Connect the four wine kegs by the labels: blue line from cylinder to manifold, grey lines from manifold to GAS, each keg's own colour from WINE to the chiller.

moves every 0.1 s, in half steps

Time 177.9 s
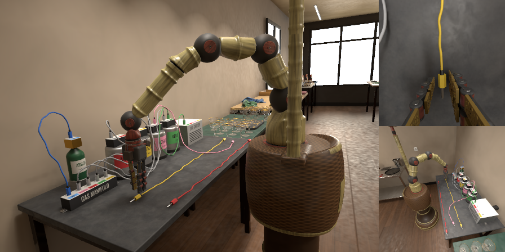C512 R438614491500600500587500451028e520478501

hold
hold
R504518503
R504538503
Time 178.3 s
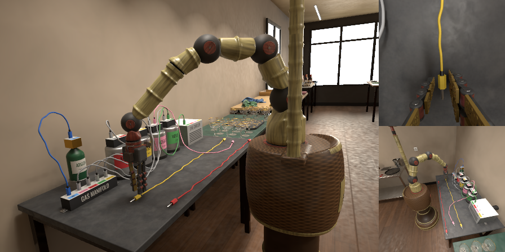C512 R439617491500600500587500451028e520479501

R504540501
R500524500
R504512501
R504504501
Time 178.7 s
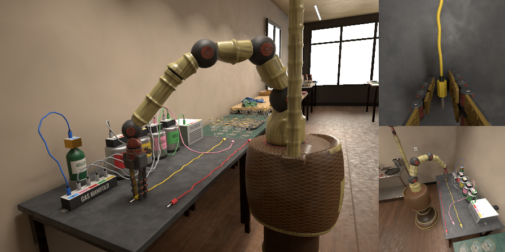C512 R439623491500600500587500451028e517483500

hold
R502498500500500500472
hold
hold
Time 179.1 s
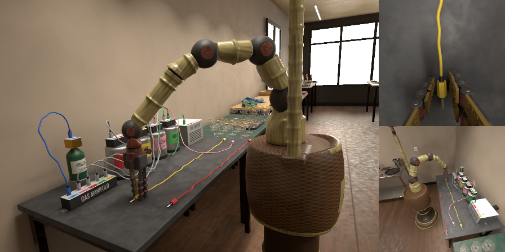C512 R439623491501600500587500451026e517484500

hold
hold
hold
hold
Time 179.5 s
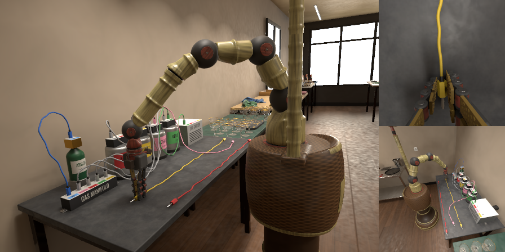C512 R439623491500600500587500451016e517484500

hold
hold
hold
hold
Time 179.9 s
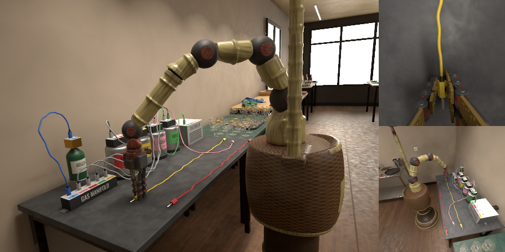C512 R439623491500600500587500451016e517484500

hold
R506468499504498501500
R509436497510496502500
R509400496520488504500
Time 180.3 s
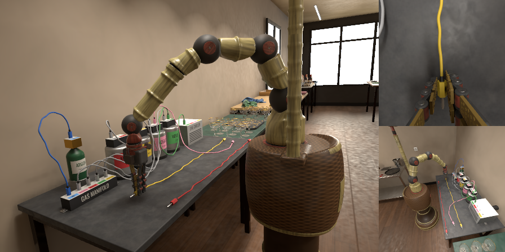C512 R439615491499600505588503453016e520479499

R515382497532480504500
R514370501540476505500
R515368509542476506500
R515372529542476504500
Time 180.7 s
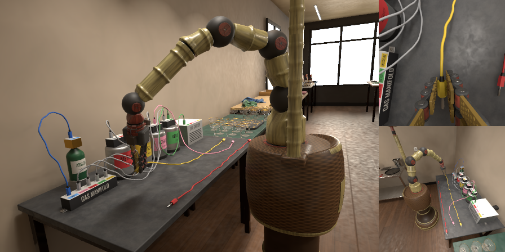C512 R442589492492595531594517472016e531465493

R517378554542476504500
R516394580542476506500
R517408599542476506500
R516424613544476506500
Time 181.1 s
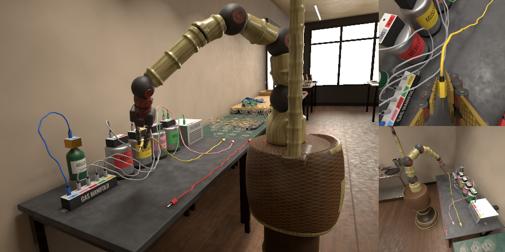C512 R445568509480582554597526496016e543455495

R515432619544476506500
R515438619544476506500
R517436621544476506500
R517436621544476506500
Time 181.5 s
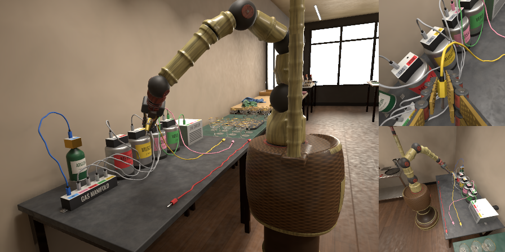C512 R448555535466561571594527522016e554450501

R515436621542476506500
R511438620542476506500
R502442622543476508500
R486450621543476508500
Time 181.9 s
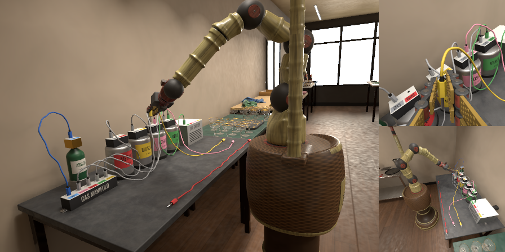C512 R448543560450537578587521546016e563449508

R468462620544476506500
R445474614542476506500
R430488607541476507500
R419500599541476507500
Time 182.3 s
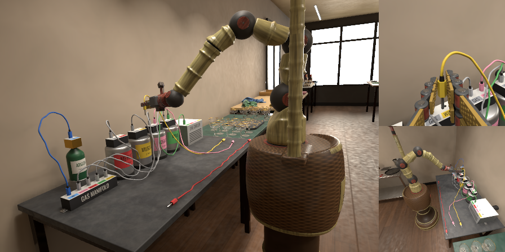C512 R435539583436512576577508564016e557457517

R419516589537476507500
R439542566524484504500
R464562540
R487562518504498501500
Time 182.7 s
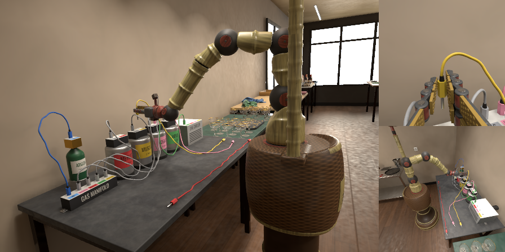C512 R423549595429500570570500571016e543471526

R499550506
R504534503
R504524503
R504510503
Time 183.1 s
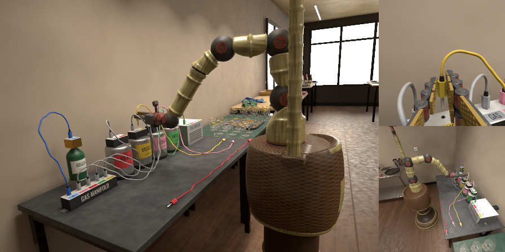C512 R423557596429500570570500571016e539477528

R504504501
hold
hold
hold
R502506500
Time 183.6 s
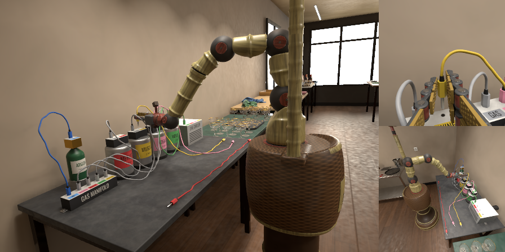C512 R423557596429500570570500571016e538478528

R504514501
R504520501
R504518501
R504518501
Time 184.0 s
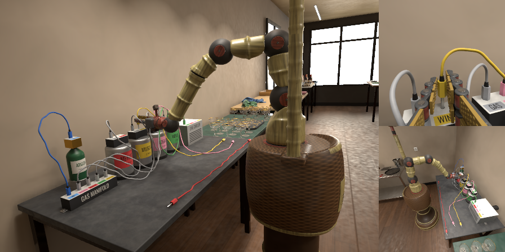C512 R423562596429500570570500571016e537481529

R502516500
R502518500
R504524501498500500500
R504534501496500497500
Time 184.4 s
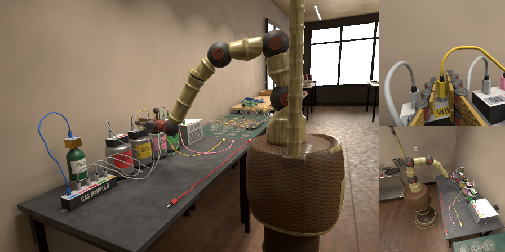C512 R423566596429499570570500571016e535484529

R506536501497500495500
R506548501493500493500
R508558499492500490500
R510552500492500490500
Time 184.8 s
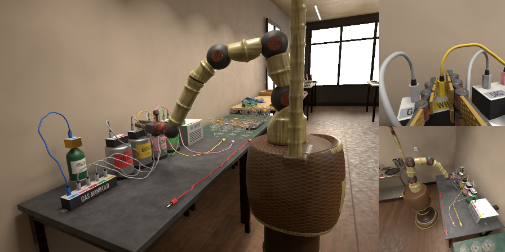C512 R423569596429500570570499571016e533486530

R510558500490498488500
R512560500
R510556500
R508538501493500493500
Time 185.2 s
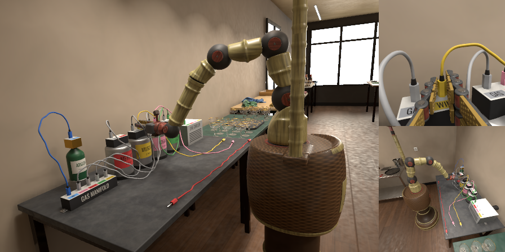C512 R423569596428499570570499572016e532486530

R506518501494500497500
R504504501496500499500
R504496503498500502510
R504494503498500502508
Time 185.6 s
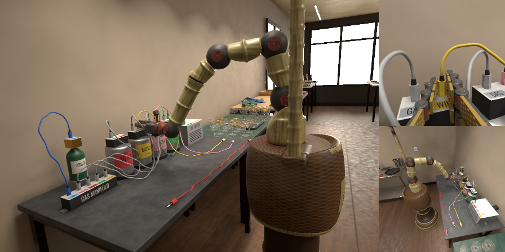C512 R423569596428500570570499572016e533485530

hold
hold
hold
hold
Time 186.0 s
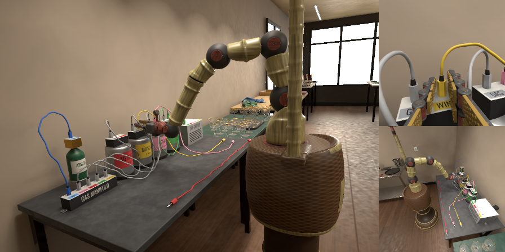C512 R423569596429500570570500571024e534485530

hold
Re513524496
hold
hold
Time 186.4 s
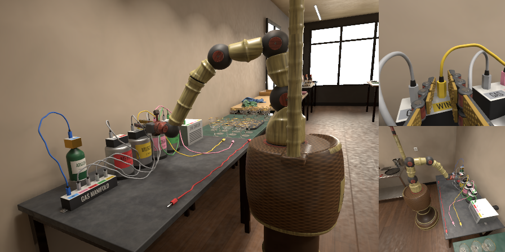C512 R423568596429500570570500571024e535486529

hold
R502498500
hold
R507496497
R524492480
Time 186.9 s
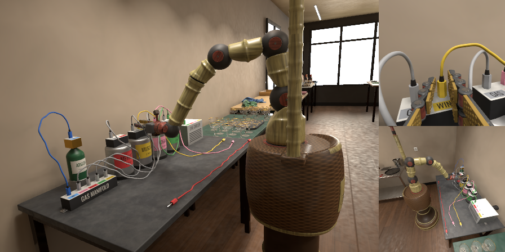C512 R423568596429500570570500571024e535486529

R544488459
R569484435
R584482420500502500504
R593484411490508498500e561462444
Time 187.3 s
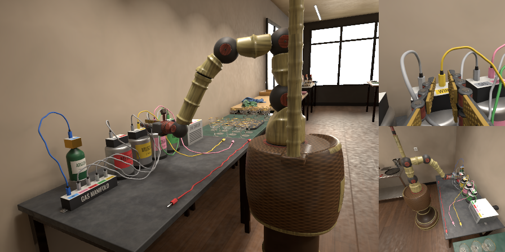C512 R436566583429500570570500571024e543479522

R594488407476516498500
R591494403462524497500
R585502400452530493500
R580512395447534492500
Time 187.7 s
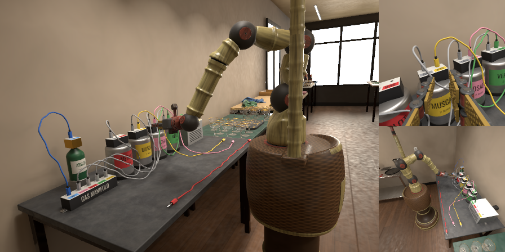C512 R455565562440521578580514558028e557466510

R576520392445534492500
R569530387445534492500
R565536386445534492500
R558542382445534492500
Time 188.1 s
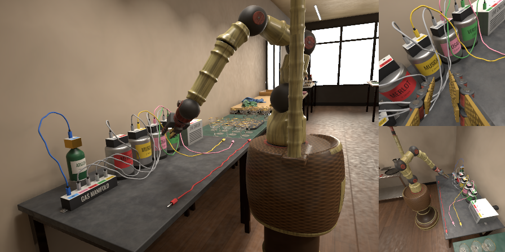C512 R470571539461554575592527528028e564455502

R554544382445534492500e499480482
R546546378445534492500e493488482
R537548377445534492500e484496485
R524554376443534492500e472502487
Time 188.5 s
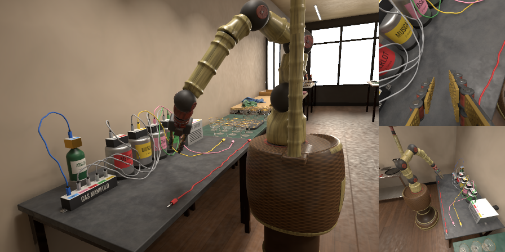C512 R480582514481581556596527494028e564452498

R512558378443534492500
R497560380442534494500
R488568386444532494500
R484574408448530495500
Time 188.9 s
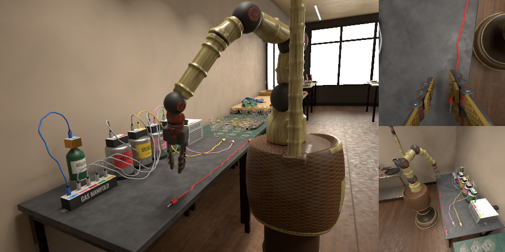C512 R480596489496597523592513463028e555455496

R488576433454526496500
R493566460468518496500
R497550481484508499500
R499534492
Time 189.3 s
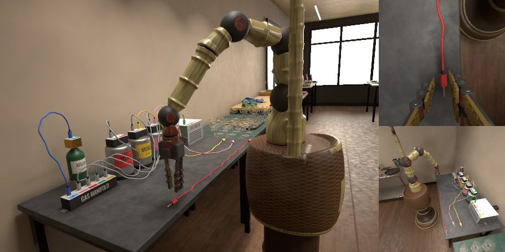C512 R478610479501600502586500449028e545462495

R503524496
R502512498498500502500
hold
hold
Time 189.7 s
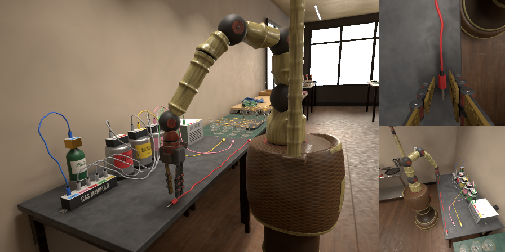C512 R478614478500600500586500449028e543464495

hold
R502518498
R503538496
R502540498
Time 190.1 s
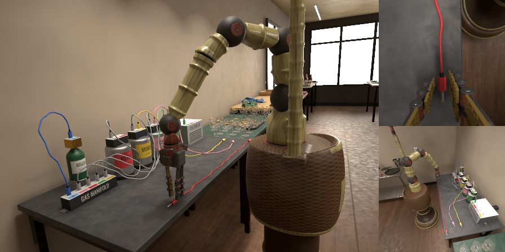C512 R478619478500600500586500449028e541467494

R500524500
R502510500
R504504501
R504500501
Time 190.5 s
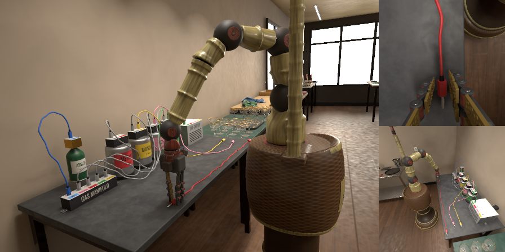C512 R478623477500600500586500449028e539469494

hold
R502498500500498500472
hold
hold
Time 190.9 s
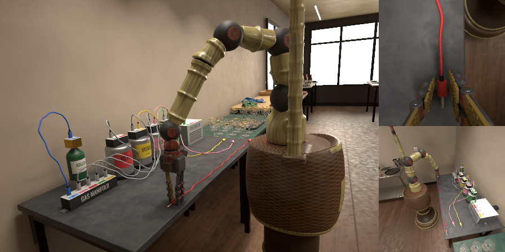C512 R478623477500600500586500450028e539469494

hold
hold
hold
hold
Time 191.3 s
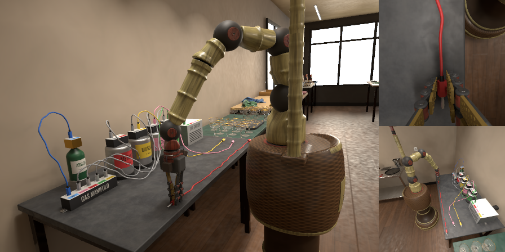C512 R478623477500600500586500450017e539469494

hold
hold
hold
hold
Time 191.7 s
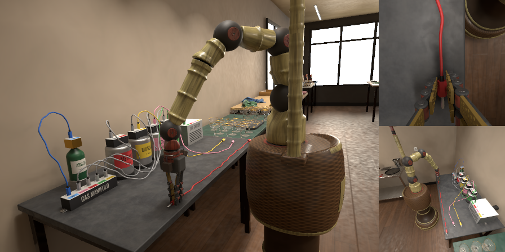C512 R478623477500600500586500450016e539469494

hold
R506468501504498501500
R508436503509494504500
R500404512521484506500
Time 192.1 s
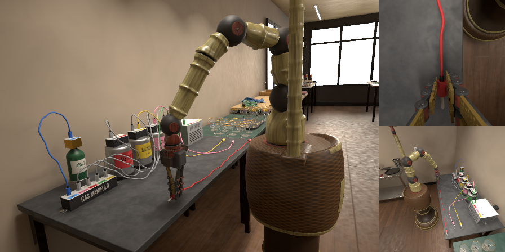C512 R479615478498600505588504453016e542465494

R491390525535476506500
R474388544543472508500
R458394564547470509500
R443404577547470511500
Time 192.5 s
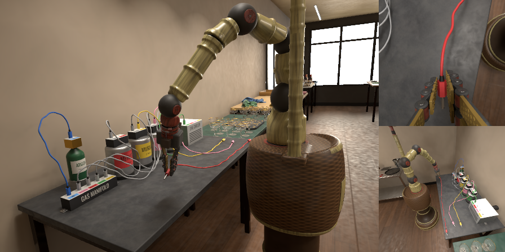C512 R472592488488594533595520476016e551456493

R436412584547470511500e506498501
R435418588547468511500
R435418588549468511500
R434416586548468513500
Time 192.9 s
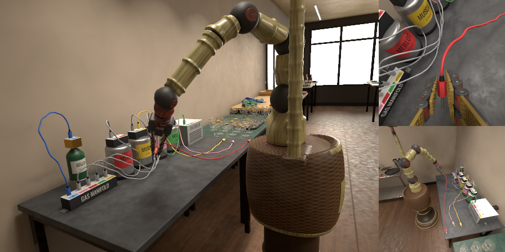C512 R457575507472577557595530507016e554455494

R434418586547470512500
R435418588547470512500
R435416588547468512500
R436416586549468511500
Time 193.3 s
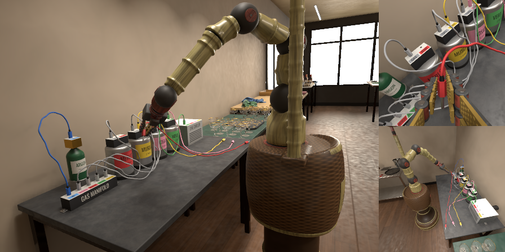C512 R443559525452554569588530538016e555454497

R436418586549468511500
R432418585547468512500
R432424585547468512500
R424436586547468511500
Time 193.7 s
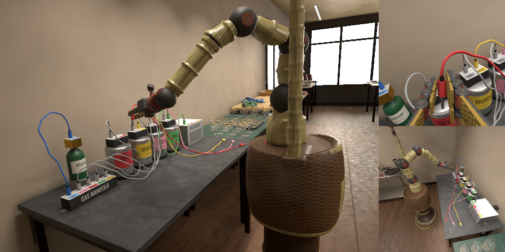C512 R428543542433526570574519565016e555456504

R416454584547468511500
R406480581545468510500
R408510573541470509500
R429544554525482507500
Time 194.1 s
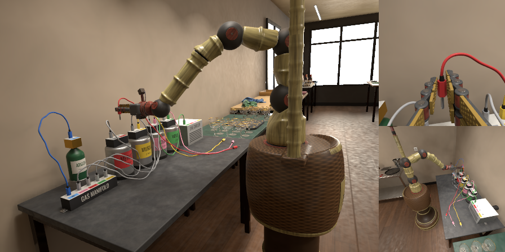C512 R408541558419502558558501581016e544467512

R457566533509492504500
R485564514
R501550506
R506536503
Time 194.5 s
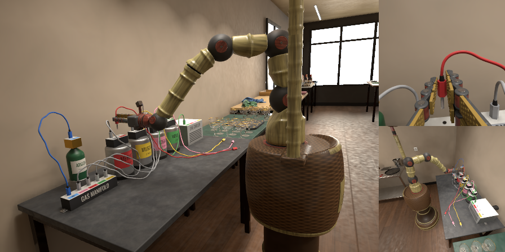C512 R404554561418500557557500582016e535478516

R504526503
R502512502
hold
R504498501
hold
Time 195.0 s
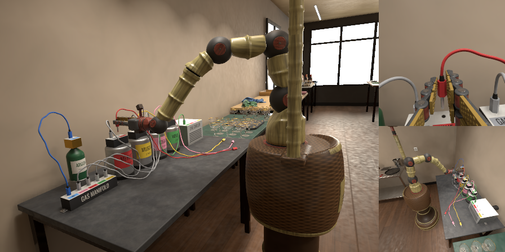C512 R404557561418500557557500582016e533480516

hold
hold
R504510503
R506520503
R506524503
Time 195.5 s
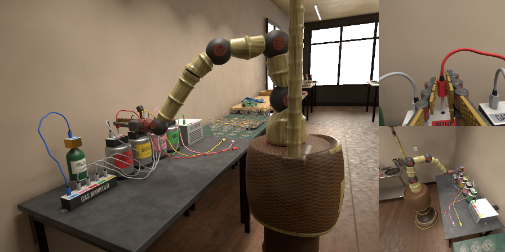C512 R404559561418500557557500582016e532482516

R502518500
R502516500
R504516501
R504518501
